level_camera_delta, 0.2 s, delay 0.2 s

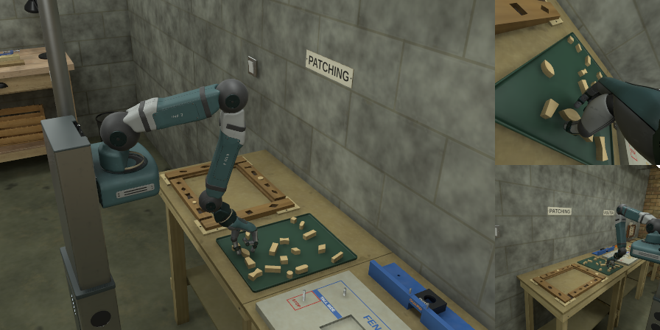R -2 1046 1404, 5 99 -15, 96 0 30, 20, tips 15 23 125, 15 72 125, 6 44 74. Base. Camera 1073, 0 46 89, 100 0 0

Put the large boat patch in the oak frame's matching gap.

R500500500500500500491t500507500i500493500m500500499 B500500500
